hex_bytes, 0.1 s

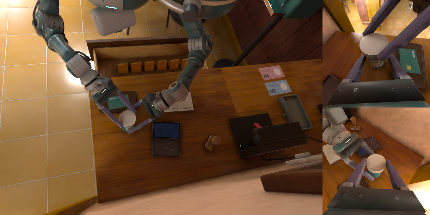R -10 675 221, 66 56 -50, -60 1 -80, 58. L -9 731 219, -75 55 -37, -45 0 89, 61. Camera 1667, 15 92 36, 99 -17 0

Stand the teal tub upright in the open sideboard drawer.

80080080080080080059480080080080080080031D
